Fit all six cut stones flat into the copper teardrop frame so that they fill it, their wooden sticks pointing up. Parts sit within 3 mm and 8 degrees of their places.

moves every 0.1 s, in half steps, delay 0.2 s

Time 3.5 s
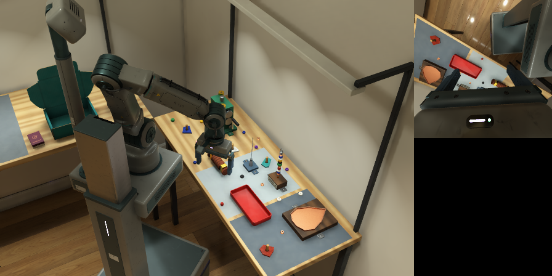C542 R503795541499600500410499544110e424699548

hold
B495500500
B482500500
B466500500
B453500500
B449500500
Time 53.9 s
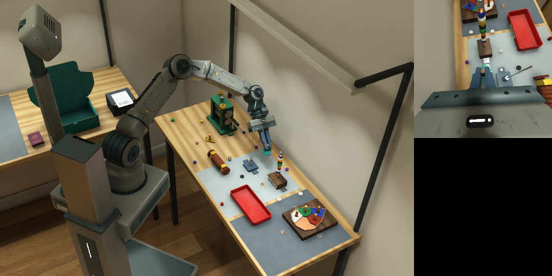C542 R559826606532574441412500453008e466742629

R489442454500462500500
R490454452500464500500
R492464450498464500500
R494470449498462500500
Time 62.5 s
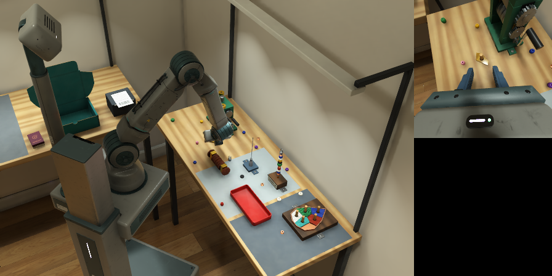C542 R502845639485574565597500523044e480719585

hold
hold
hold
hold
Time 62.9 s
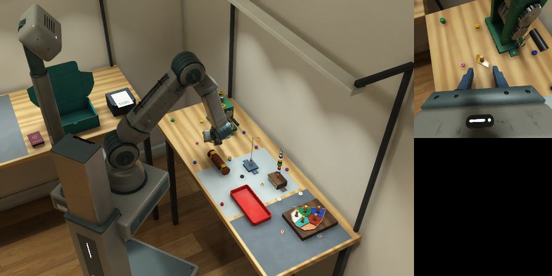C542 R502845639485574565597500523044e481720585

R494510515
R490520531
R487530544
R488532546
R490526541
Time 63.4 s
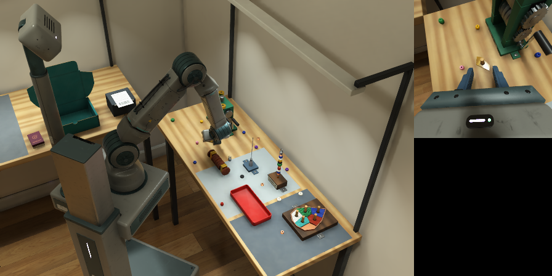C542 R500849645485574565597500523044e483723588

R491518529
R497508514
hold
R500500500
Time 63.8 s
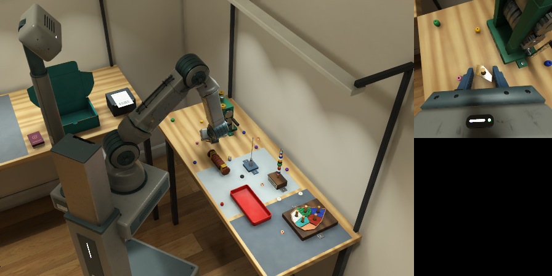C542 R498853650485574565597500523044e484726592

hold
R500500500500498500460
R500500500500498500460
R500500500500500500464
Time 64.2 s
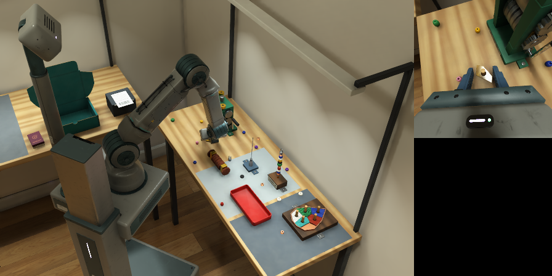C542 R498853650484574565597500524021e484726592

hold
R500496498
R503476497500504500500
R506456491500510500500
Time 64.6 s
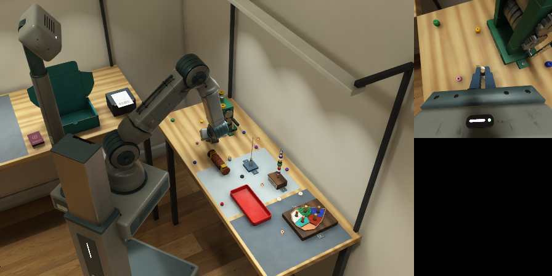C542 R498853650484574565597500524008e484726592

R517444475500520500500
R530446456500532500500
R542456441502538500500
R548466432502540500500
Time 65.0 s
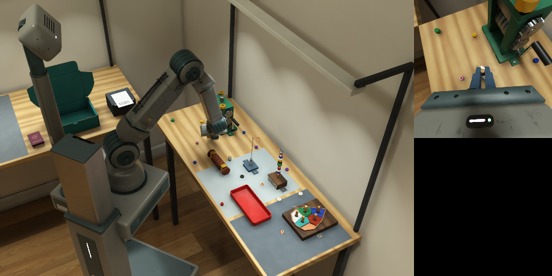C542 R502842645494575566600500510008e478717587

R552474425500540500500
R556478417500540500500
R557482414500540500500
R560482410500540500500
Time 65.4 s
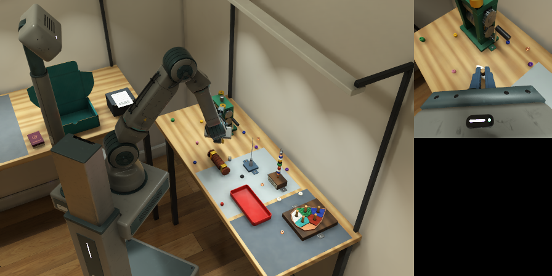C542 R514836628516574565597500477008e474712579

R561484406500538502500
R564486405500538500500
R566488403498540500500
R566488403498540500500
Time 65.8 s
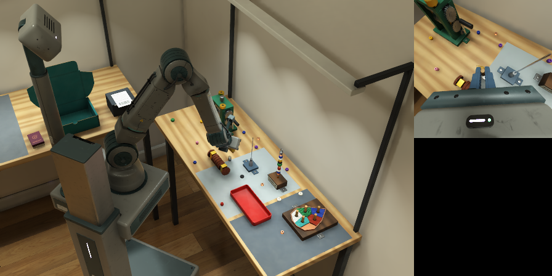C542 R525833611530574560589500454008e472709572

R567486401500540500500e502496468
R567488400500540500500e504500468
R567490401500540500500e507502473
R566490403500540500500
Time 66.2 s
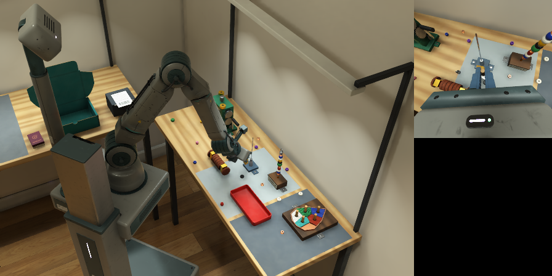C542 R539831590546575548572500431008e473708566

R567490401500540500500
R566490403498540500500
R566492405498540500500
R565492407500540498500
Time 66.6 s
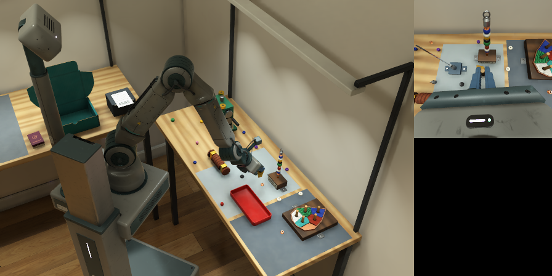C542 R553829570558575533549500413008e475710561

R565492407500540498500
R564494411500540500500
R563494417498540500500e522520487
R560496418498540500500
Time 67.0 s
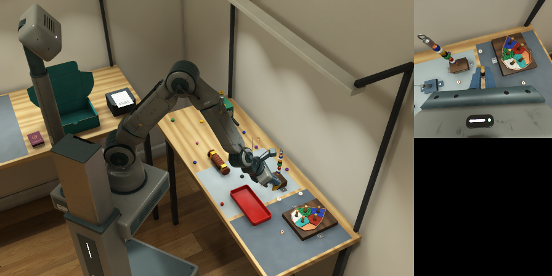C542 R569828549565575513519501402008e479713559

R559498422500540498500
R558502426500540498500
R555506431500540500500
R551510437500540500500
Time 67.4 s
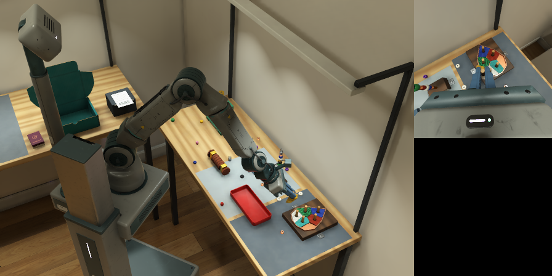C542 R579828534567574496494500400008e485718556

R545520445500540500500
R541530455498538500500
R531544467498534500500
R521554481499526498500
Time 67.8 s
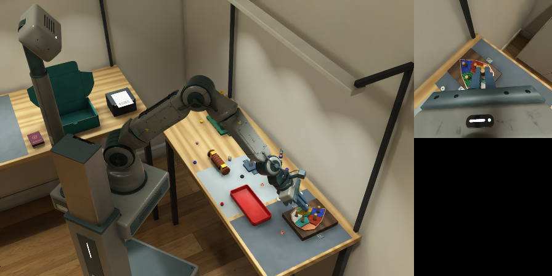C542 R589832522562575477466500406008e493727558

R511554490499516498500
R504542499
R498522500
hold
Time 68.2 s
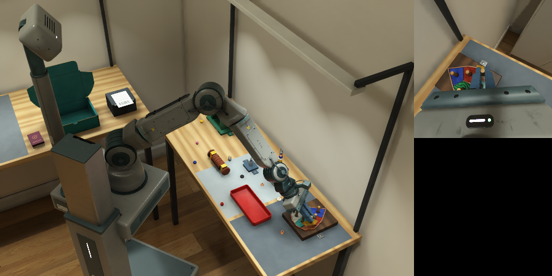C542 R592843519560574469454500411008e500738567

R498500500
hold
R500502500
R498506501
R495510503
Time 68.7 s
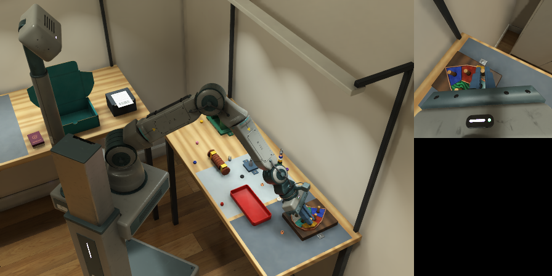C542 R592843519560574469454500411008e501739568

R495512503
R498512501
R500510500
R502508500
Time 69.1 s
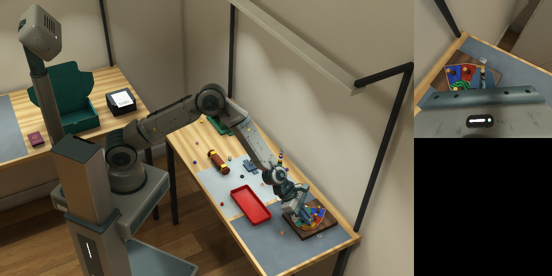C542 R591845520560574469454500411008e501741570

R500508500
R498510500
hold
hold
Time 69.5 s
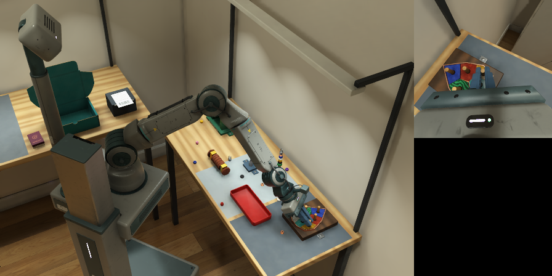C542 R591847520560574469454500411008e502742570

R498504500500500502510
R498504500500500502509
hold
hold
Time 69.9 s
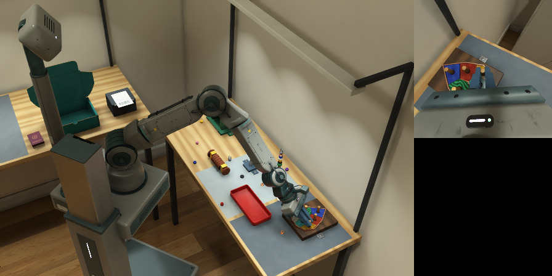C542 R591847520560574469454500411017e502742570

R500504500
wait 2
R495486503
R489468510
R479442524
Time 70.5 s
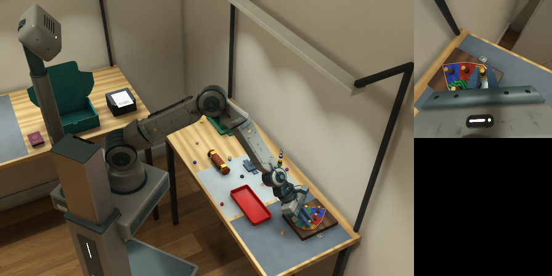C542 R591847520559574469454500411017e502741570

R471430540501500502500
R465432557
R463444565503500503540
R467458566501500502540
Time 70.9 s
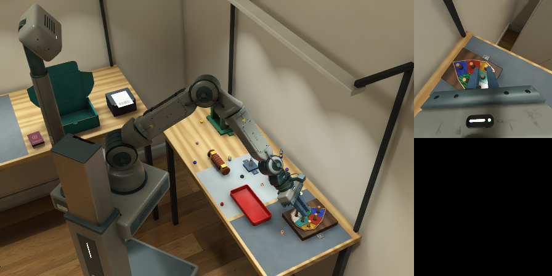C542 R584832529559575470454500411018e493729572

R472466553498500500540
R484482537499500498540
R496494524499500498540
R500500506499500498517
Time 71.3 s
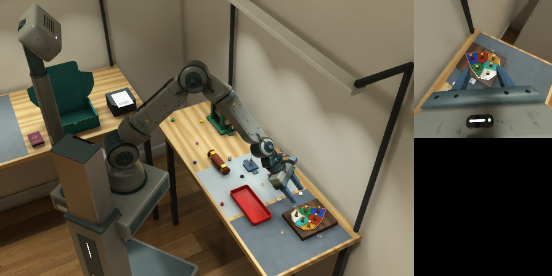C542 R580826540559575469454500411102e485722581

hold
hold
hold
hold
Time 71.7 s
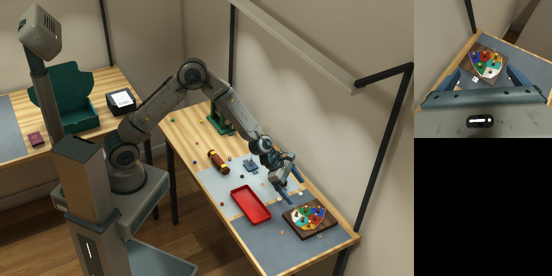C542 R580826540560574469454500411109e485723584

hold
hold
hold
hold
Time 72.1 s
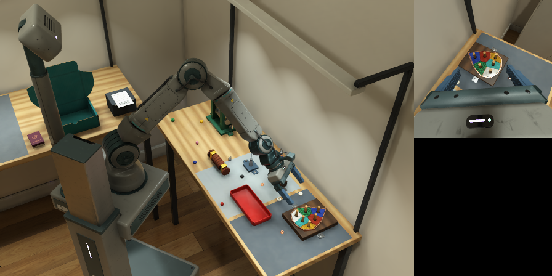C542 R580826540560574469454500411109e485723584

hold
hold
hold
hold
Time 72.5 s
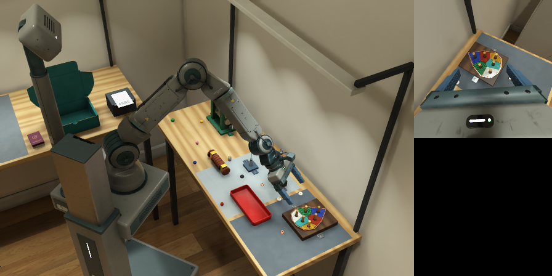C542 R580826540560574469454500411109e485723584

done
